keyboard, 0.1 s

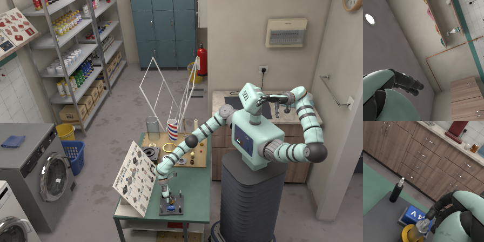R -149 1428 1185, 26 97 -2, -9 1 -100, 26, tips 13 13 91, 13 66 91, 5 37 62. L 347 710 1075, -51 21 -84, 81 44 -38, 81, tips 13 10 103, 18 -89 104, 3 -90 105. Base. Camera 2340, -3 57 82, 100 6 0

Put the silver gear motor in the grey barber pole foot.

R> r4
